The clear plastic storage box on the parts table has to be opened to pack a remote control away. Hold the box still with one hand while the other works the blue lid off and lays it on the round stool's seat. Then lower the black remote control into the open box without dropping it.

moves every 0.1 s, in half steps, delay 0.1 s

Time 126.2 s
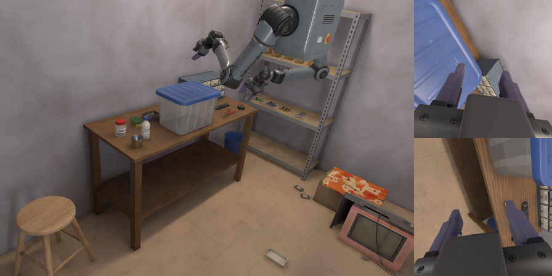C527 R576654706456585529444449565070e686599709 L492600722446561558504432574056e543599608

R439474497492542543500e460528458 L566486495527504510500
R442474497491540544500 L564484492527504507500
R442472497491538547500 L563482489527500504500
R443470495489536548500 L562482485528496500500
R445468497488534550500 L558480481528494497500e529514478
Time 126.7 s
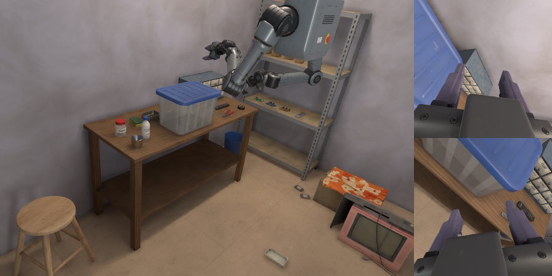C527 R559647705438566543497443582070e675606698 L510596720444539573512416554056e547603597

R445466497489530551500 L555480475528490494500e535514484
R445466494488528553500 L548482471528484491500
R446464492487526554500 L542486468527482490500
R448462494488522555500 L532490464524478487500
R449462492489518554500 L523494461520476486500
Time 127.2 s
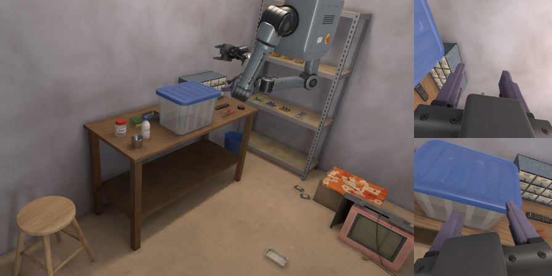C527 R544638704427538557546465582070e666609685 L525591713438523575501405530056e558607593

R456466494491514550500 L519496463515478487500
R462470493491510544500e460500478 L515500467513480487500
R473480496492506531500e469500486 L510502476508484491500
R483488497496504518500e481500490 L504500487504490496500e531502502
R493494499497502509500 L503502494
